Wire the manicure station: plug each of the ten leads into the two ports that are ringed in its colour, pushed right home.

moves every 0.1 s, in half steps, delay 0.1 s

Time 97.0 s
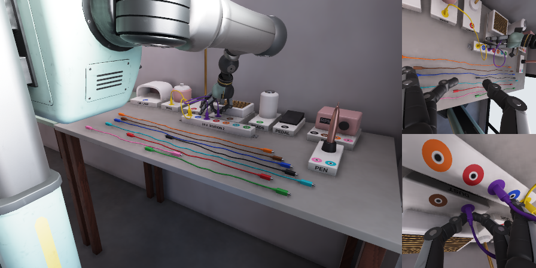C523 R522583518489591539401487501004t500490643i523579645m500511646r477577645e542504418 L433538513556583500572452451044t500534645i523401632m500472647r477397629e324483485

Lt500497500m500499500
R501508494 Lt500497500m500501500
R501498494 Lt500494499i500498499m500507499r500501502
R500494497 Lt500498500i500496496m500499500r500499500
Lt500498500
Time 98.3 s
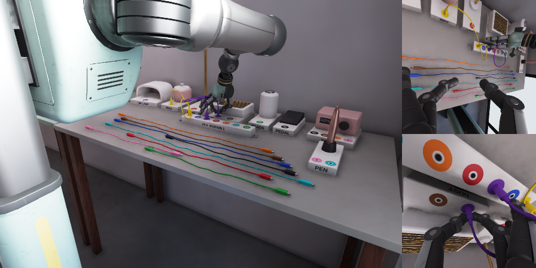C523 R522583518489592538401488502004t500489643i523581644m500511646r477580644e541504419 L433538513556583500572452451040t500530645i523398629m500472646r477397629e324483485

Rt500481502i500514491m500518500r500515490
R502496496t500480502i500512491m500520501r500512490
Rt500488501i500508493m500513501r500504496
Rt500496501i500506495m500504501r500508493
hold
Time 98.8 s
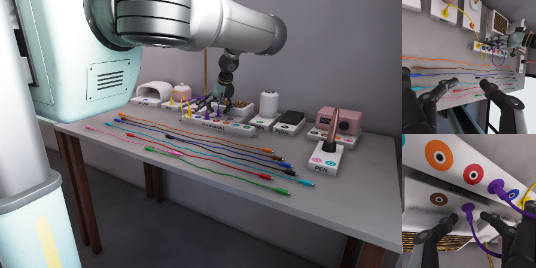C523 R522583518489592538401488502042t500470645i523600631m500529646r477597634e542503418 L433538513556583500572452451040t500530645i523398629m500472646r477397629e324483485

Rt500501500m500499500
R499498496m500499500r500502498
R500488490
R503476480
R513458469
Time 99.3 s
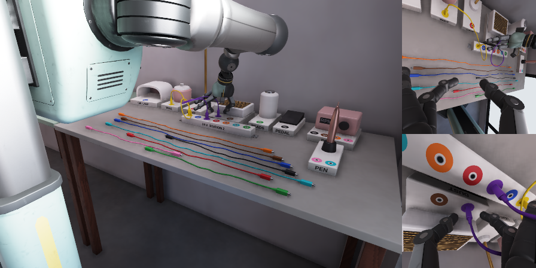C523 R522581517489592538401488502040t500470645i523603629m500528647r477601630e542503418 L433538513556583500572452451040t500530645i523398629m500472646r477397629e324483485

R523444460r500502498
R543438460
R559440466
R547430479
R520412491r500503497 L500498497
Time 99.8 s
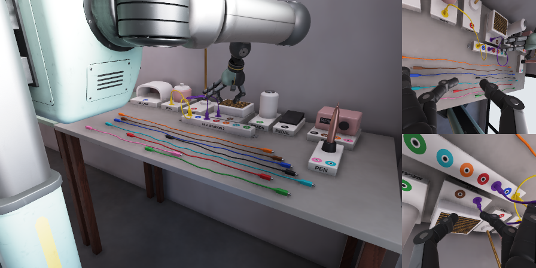C523 R533564508489592538401488501040t500470645i523603629m500528647r477601631e552495408 L433538513556583500572452451040t500530645i523398629m500472646r477397629e324483485

R500404497e496436505
R496402498e492422506
R500402497e488410501
R502406496e482416503
R500434497e485446503
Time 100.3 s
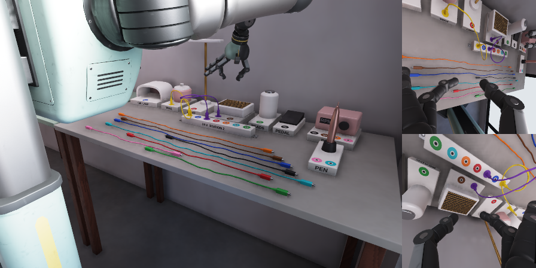C523 R533541508489592538401488501040t500470645i523603629m500528647r477601631e551479408 L433538513556583500572452451040t500530645i523398629m500472646r477397629e324483485

R499474496
hold
hold
hold
hold
hold
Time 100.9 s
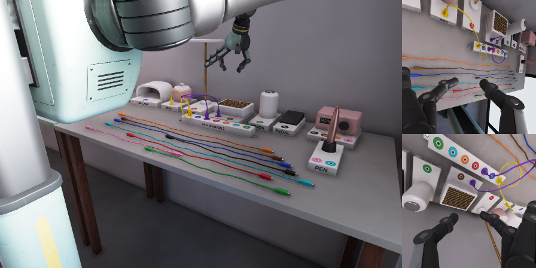C523 R533535508489592538401488501040t500470645i523603629m500528647r477601631e550472407 L433538513556583500572452451040t500530645i523398629m500472646r477397629e324483485

R506498488503486493500 L493508505495490506500t500497500m500503500e510488508
R516498477506468488500 L485518518486478512500t500495500m500505500e516482513
R524496464509448481500 L478528528478462518500t500495500e523480518
R529494455513434476500 L469538536473450521500t500498500m500502500
R534492444515430472500 L460548548473446524500t500495499i500502502m500507499r500502502
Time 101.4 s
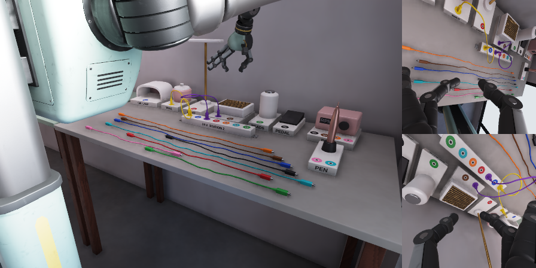C523 R536535504489591539402497479040t500470645i523603629m500528647r477601631e553471402 L430542516549587500583454468032t500526645i523398629m500476646r477397629e327480487

R540492435517428471500 L451560556474444526500t500499500i500499500m500501500r500500499
R544494430515428470500 L446564560478444525500t500496499i500502502m500505499r500501501
R544492430515428470500 L448562558483442524500t500500501i500499500m500498500r500499499
R541492430515428470500 L449564560484440526500r500497497
R542492431517428469500e518494424 L451568559486440525500m500498501r500498498e552494532
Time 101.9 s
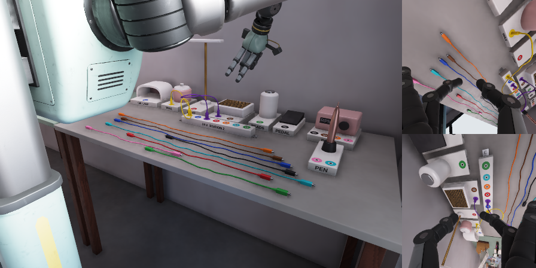C523 R548533486486589544446530421040t500470645i523603629m500528647r477601631e563469377 L415560534526597499592476531026t500523645i523397629m500480646r477399631e337479495

R543494433517430469500 L456572553490442524500r500498498
R543492433517430469500 L461576545493442525500r500497497
R542492431519430467500 L473572531496450522500t500500499i500498498r500497497
R542492431518430466500 L484562519498458518500
R542492431518432466500 L495548506501470512500
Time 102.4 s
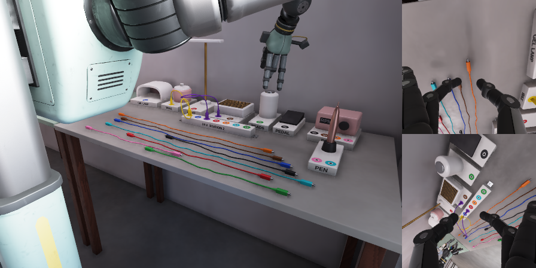C523 R560531468482586548515551415040t500470645i523603629m500528647r477601631e566470356 L404580546504600498567499574028t500524645i523399631m500478647r477399631e351481502

R543492433519434465500 L498538501500480507500
R536492443518444470500 L499520498501490504500
R528494453514452475500e496504463 L499510498
R520496466509466481500e497500478
R513496476506478488500e498500487 L499500498
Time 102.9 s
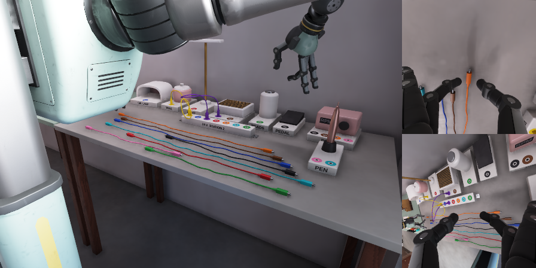C523 R569530454480584551565550443040t500470645i523603629m500528647r477601631e566472343 L404587547499600498557502582028t500524645i523399631m500478647r477400631e354484504

R509496484503488493500
R503498490
R501498494
hold
R499498498
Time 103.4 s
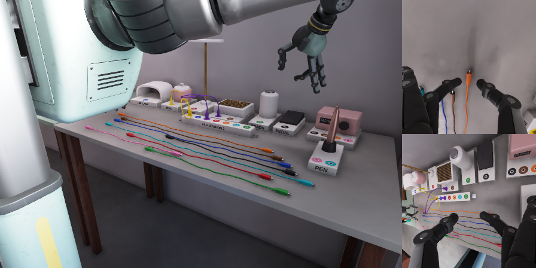C523 R572530450480583551574547452040t500470645i523603629m500528647r477601631e565473340 L404588547499600498557502582028t500524645i523399631m500478647r477400631e354484504

hold
hold
hold
R497500500
L497500500
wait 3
L499506498t500497500i500498498m500504500r500498498
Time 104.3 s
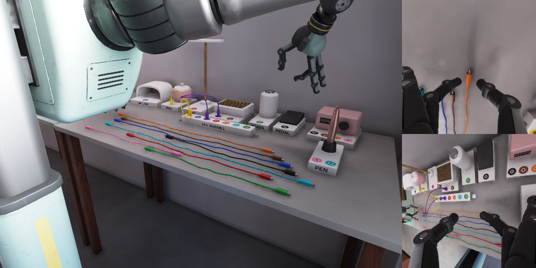C523 R571530451480584551574547452040t500470645i523603629m500528647r477601631e565473341 L403588547499600498557502582028t500524645i523399631m500478647r477400631e354484504

L499514498t500496500m500505500
L499518496m500505500
L498516497t500501500i500498498m500501499
L498516497t500497499i500499499m500506498r500498498
L499518498t500499500i500498498m500501500r500497497
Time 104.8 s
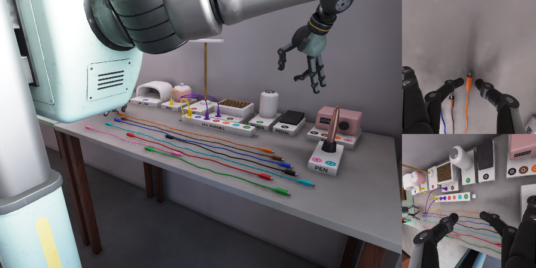C523 R571530451480584551574547452040t500470645i523603629m500528647r477601631e565473341 L403592546499600498557502582020t500521644i523400631m500483646r477401632e355486504

L499514498t500500501
L499508498t500497500i500499499m500504499r500498498
Lt500496499i500503502m500507498r500502501
Lt500496499i500505504m500507498r500504503
Lt500500501i500496496m500496501r500493494
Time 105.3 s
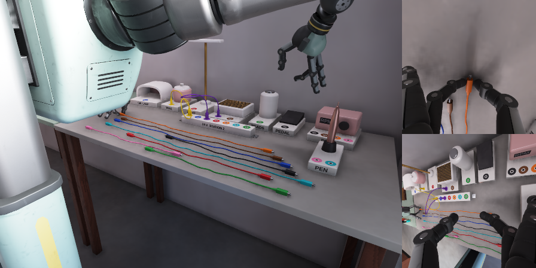C523 R571530450480584551574547452040t500470645i523603629m500528647r477601631e565473341 L403594547499600499557501582010t500518644i523405636m500490645r477406636e355487505

Li500495496
Lm500493502r500491492
Lt500500501i500493494m500500501r500497497
Lt500496501m500504501
Lm500505500
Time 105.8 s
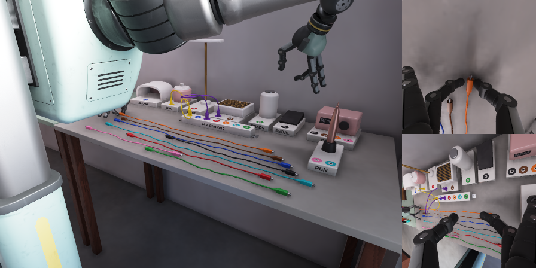C523 R571530450480584551574547452040t500470645i523603629m500528647r477601631e565473341 L403594547499600499557501582015t500517645i523399630m500485647r477398629e355487504

L498504497t500495500m500505500
Lt500494500m500506500
Lt500496500m500501500
Lt500496498i500501501m500505497r500501501
Lt500493497i500503503m500510495r500505504
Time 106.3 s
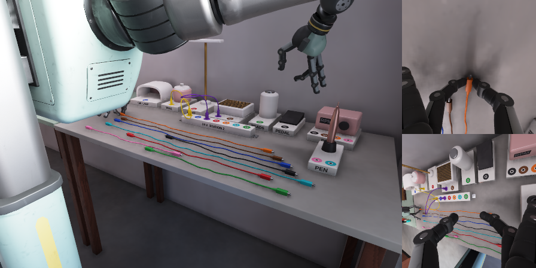C523 R572530450480584551574547452040t500470645i523603629m500528647r477601631e565473341 L404594547499600499557501582009t500515646i523397629m500488648r477398629e355487504

Lt500491496i500507506m500514494r500506505
Li500508506r500506505
Li500507506r500506505
Li500506505r500506505
Li500507504r500507505
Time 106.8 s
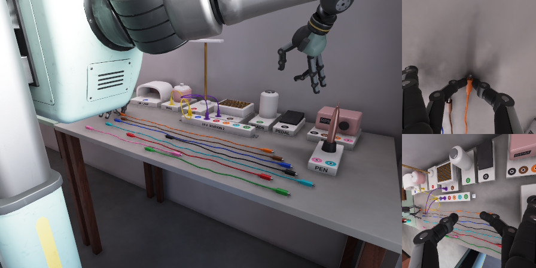C523 R572530451480584551574547452040t500470645i523603629m500528647r477601631e566473341 L404594547499600499557501582007t500514645i523406636m500490646r477405635e355487504

R492500503 L497500495r500507504
R474514518 L497486495
R456528531 L501464494499502498500i500498499r500506504
R449532536501502502500 L511440492497504495500r500507504
R453528533 L524424486494506492500e497466495
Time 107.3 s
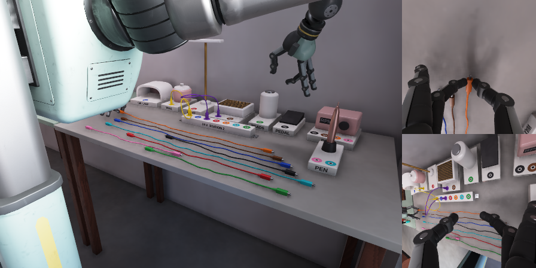C523 R564535457480584551573548451040t500470645i523603629m500528647r477601631e566473345 L404587546501600498558501581007t500514645i523414642m500490646r477415642e353484504

R466518521 L545412473494510487500r500502501
R481510511 L562406464491512484500r500502501
R491504504 L575408457489512481500
L581414455489514481500
L581420455489514481500
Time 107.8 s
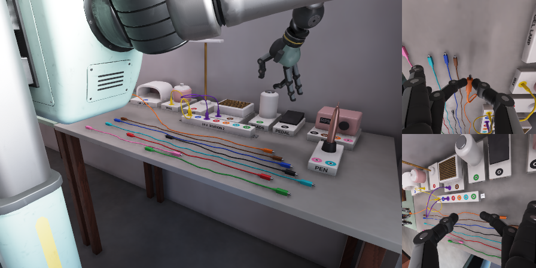C523 R559538460480583552573548451040t500470645i523603629m500528647r477601631e567474348 L422564537515598489567498575007t500514645i523412640m500490646r477419644e353476502

L584426453489512481500
L591438448491512480500e529482507
L597452447492514479500e530488508
L600468444492514479500e537496511
R499498498 L605480441492512479500e541506513
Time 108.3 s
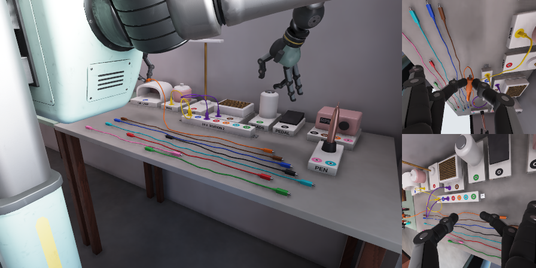C523 R559538460480583552573548451040t500470645i523603629m500528647r477601631e567474347 L448549523531593479574491567007t500514645i523412640m500490646r477420644e360472504

L610490440492512479500e545512515
L606498443492512479500e548518516
L608500441493512476500e549522514
L606500443494510475500
L608500441496510476500
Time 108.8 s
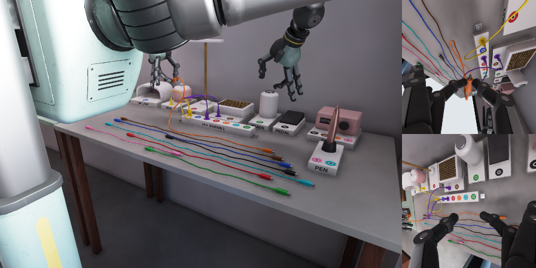C523 R559538460479583552573548451040t500470645i523603629m500528647r477601631e567474347 L475547509544584470578481560007t500514645i523411640m500490646r477420644e370475507

L608500441496510476500
L606502443496510476500
L608502441496510476500
L609502443497508475500e570534502
L606502443497508475500e574534494
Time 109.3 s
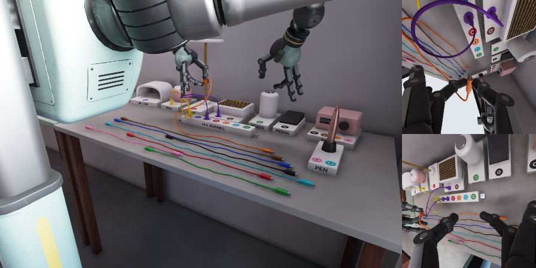C523 R559538460480583552573548451040t500470645i523603629m500528647r477601631e567474347 L506548493557572461578467553007t500514645i523411640m500490646r477420644e387483509

L606502443497508475500e576534493
L608504441496508473500
L606504443497506475500
L600506444497506475500
L585506450499504478500
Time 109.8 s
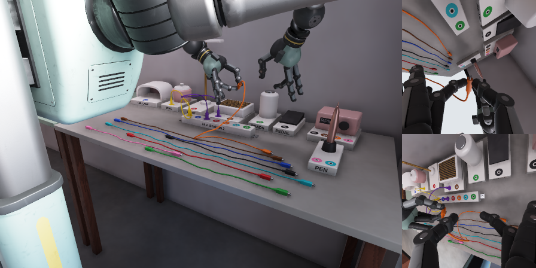C523 R559538460479583552573548451040t500470645i523603629m500528647r477601631e567474347 L538549476569555453572450548007t500514645i523411640m500490646r477420644e412495505

L566504461500502483500
L547502472499502488500
L532504480499502491500
L518502487
L509502491
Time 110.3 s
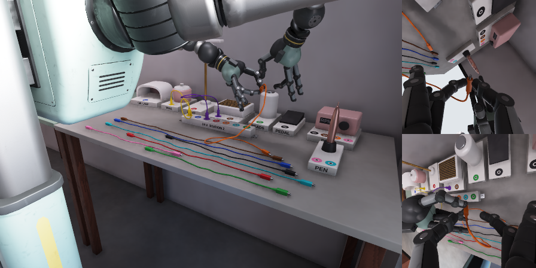C523 R559538460479583552573548451040t500470645i523603629m500528647r477601631e567474347 L551550468573548451568443546007t500514645i523411640m500490646r477420644e421500501

hold
L498498497
hold
hold
hold
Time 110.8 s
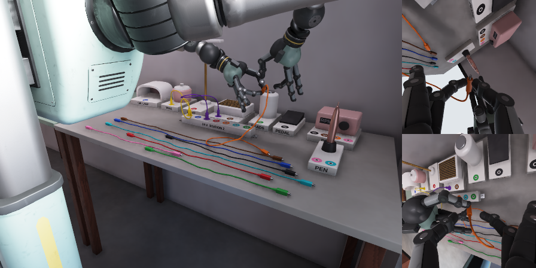C523 R559538460479583552573548451040t500470645i523603629m500528647r477601631e567474347 L552550468573548452568443547007t500514645i523411640m500490646r477420644e423501500

hold
L496498501
hold
L496498501
hold
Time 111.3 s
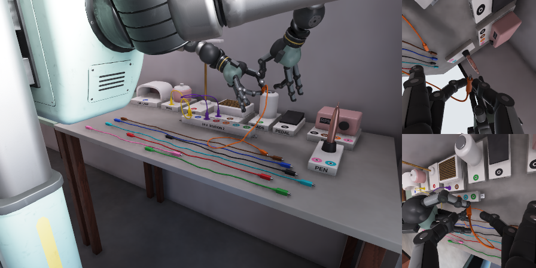C523 R559538460479583552573548451040t500470645i523603629m500528647r477601631e567474347 L552550468573548452568443547007t500514645i523411640m500490646r477420644e423501500

hold
hold
hold
R493506500503500500500m500499500r500502498
R490514502506502501500t500504500m500495500
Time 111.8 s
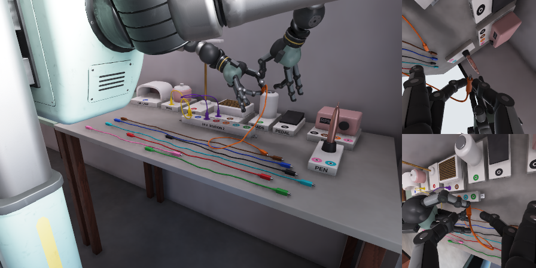C523 R559539460479583552573549452040t500470645i523603629m500528647r477601631e567475347 L552550468573548452568443547007t500514645i523411640m500490646r477420644e423501500

R488518504507502500500t500505500e501506494
R488518504507502500500m500495500
R489518505t500505500m500495500
R489520508t500505500m500495500
R490514507t500505500m500495500
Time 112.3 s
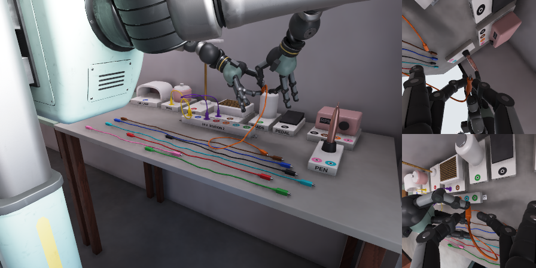C523 R557544462480580556572551453027t500477645i523603629m500521647r477600632e567477346 L552550468573548452568443547007t500514645i523411640m500490646r477420644e423500500

R493508505t500505500m500495500
Rt500505500m500495500
Rt500505500m500495500
Rt500505500m500495500
Rt500505500m500495500
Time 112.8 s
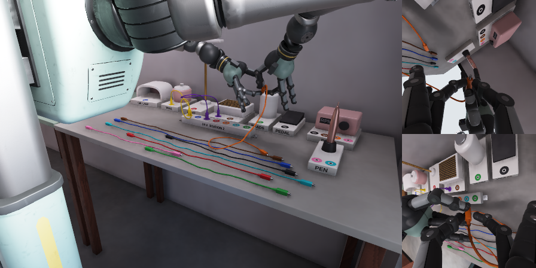C523 R556546463480580556572551453014t500483645i523603629m500515647r477600632e567477347 L552550468573548452568443547007t500514645i523411640m500490646r477420644e423500500

Rt500505500m500494500
Rt500499500m500494500
Rt500515493i500498501m500476487r500501499
Rt500530482i500496504m500457467r500498501
Rt500540471i500494505m500449449r500495504
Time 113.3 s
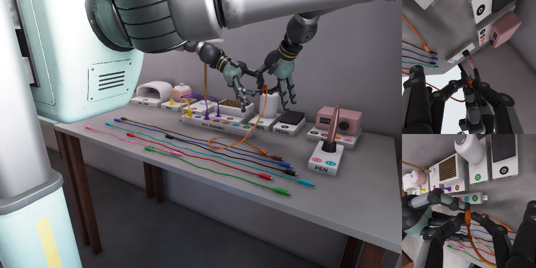C523 R556546463480580556572551453005t500486644i523601631m500509646r477598633e567477347 L552550468573548452568443547007t500514645i523411640m500490646r477420644e423500500

Ri500494505m500450451r500494504
Rt500539472i500494505m500449450r500496503
Rt500538473i500494505r500497502
R496496498i500493505
R496494498
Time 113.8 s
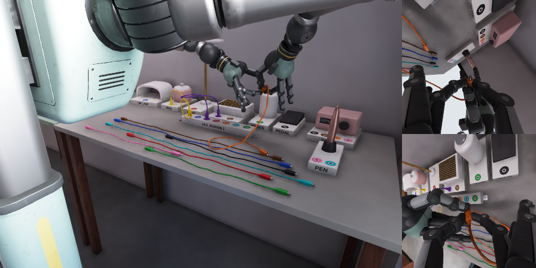C523 R556546463480580556572551453004t500487643i523593637m500509646r477588641e567477347 L552550468573548452568443547007t500514645i523411640m500490646r477420644e423500500

hold
Ri500497502r500502499
hold
hold
Lt500495498m500506498
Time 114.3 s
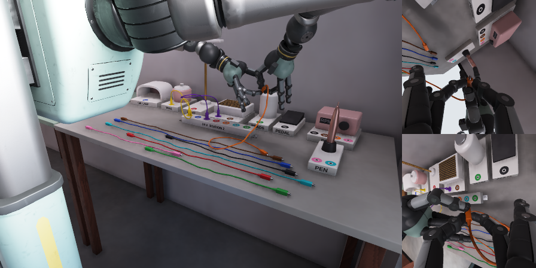C523 R556546463480580556572551453004t500487643i523587641m500509646r477588640e567477347 L552550468573548451568443547007t500514645i523411640m500490646r477420644e423500500

Lt500499500m500501500
Lt500501500m500499500
Lt500501500
Lt500501500m500499500
Lt500501500
R497498500 Lt500505500i500499499m500495500r500499499
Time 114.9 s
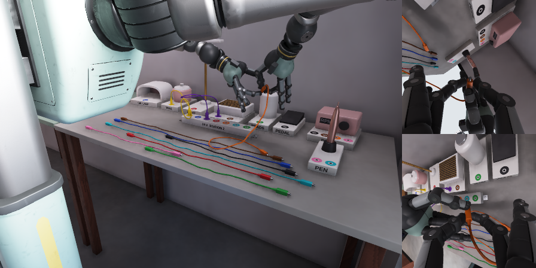C523 R556545463480580556572551453004t500487643i523587641m500509646r477589640e567477347 L552550468573548452568443547011t500517646i523411640m500488647r477420644e423500500

Lt500509499i500493495m500491500r500488493
Lt500512499i500491493m500488500r500486492
Lt500511499i500492494m500488500r500487491
Lt500507500r500490492
Lt500503500i500490492m500495500r500496496
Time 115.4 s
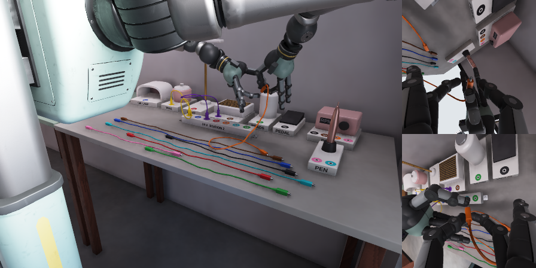C523 R556545463480580556572551453004t500487643i523587641m500509646r477589640e567477347 L552550468573548452568443547035t500528645i523407637m500475647r477406636e423500500

Lr500495496
hold
Lr500495496
hold
R501496494 L492494503r500496497
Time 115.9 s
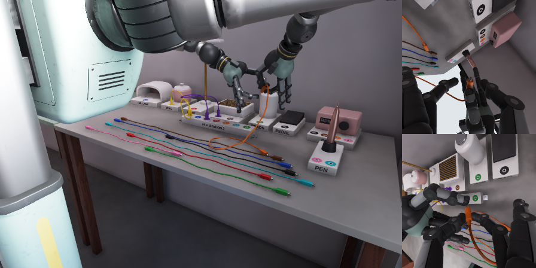C523 R556545463480580556572551453004t500487643i523587641m500509646r477589640e567477347 L552550468573548452568443547040t500529645i523399630m500472647r477403634e423500500

R507490485 L482488510r500496497
R519484482498508504500 L472478520r500496496
R533482484494522512500 L465466530r500497497
R550480494488538521500 L469454539r500496496
R568480506482556530500 L477444548r500496496
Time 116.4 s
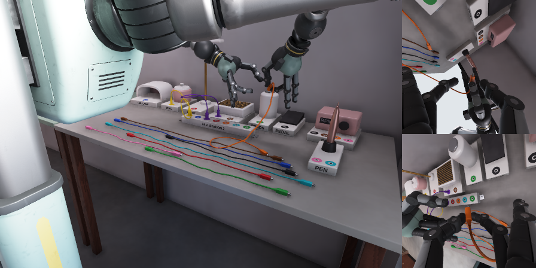C523 R562543459481581556562554443004t500487643i523587641m500509646r477589640e567477344 L546545473573548452568443547040t500529645i523398630m500472647r477401633e418498503

R574482519478568535500 L470444548504500499500
R577482526478572535500 L443442545512502499500
R575482530480572534500 L411454540522506499500
R572482530483574531500e496482571 L390476535529508499500e411450519
R573486527485574530500 L383496531533508499500r500496496
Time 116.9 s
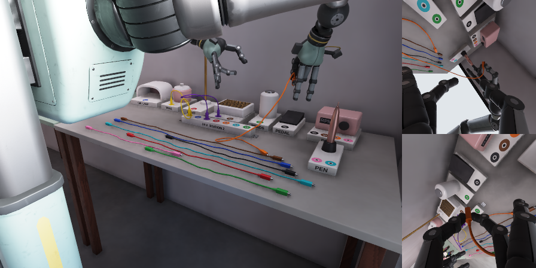C523 R583538466487586550496550413004t500487643i523587641m500509646r477589640e567474356 L531532485573553456568438538040t500529645i523398630m500472647r477401633e404487507

R575486523485574530500 L383502531534510500500
R578490516486574529500 L384506530534512503500
R582494509488576528500 L384506533536512502500
R580498493488576528500 L383506531536512502500r500496496
R573502476490576527500 L383506531534512503500e413476480
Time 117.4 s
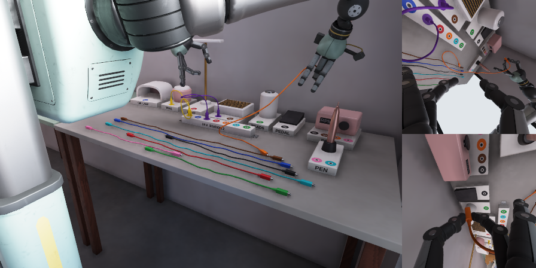C523 R607537470495590544423525441004t500487643i523587641m500509646r477589640e564472378 L496533495569566470571430507040t500529645i523398630m500472647r477402633e371477507

R568510462491578526500 L380506531533512506500
R562522452492578523500 L381504529533512506500
R547538455495572521500 L384506530533514506500r500496496
R534560461495562518500 L381506532535514508500
R519572472498546514500 L383506531533514509500
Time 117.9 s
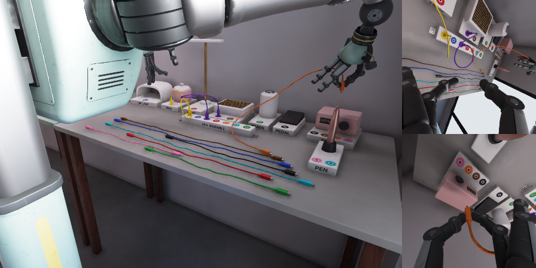C523 R622546459503592539400502502004t500487643i523587641m500509646r477589640e564478382 L464536504563577485573436476040t500529645i523398630m500472647r477402633e345476499

R504580485499532508500 L381506532533516509500r500493494
R494580492500518503500 L393504529530514508500
R493584493501508502500 L407504524526512509500r500496496
R495574493t500537474m500449449 L431504517519510506500
R499564496500500500500 L452502514513506505500
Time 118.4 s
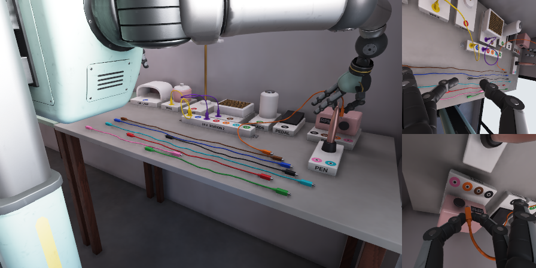C523 R623568456505593538402497519004t500487643i523587641m500509646r477589640e566490378 L438537511557582498572449453040t500529645i523398630m500472647r477399631e327482487

R499548498 L468500510r500497497
R497534500 L479500505r500496496
R496520498 L488500501501502502500r500496496
R498512497
L499498498500500500500
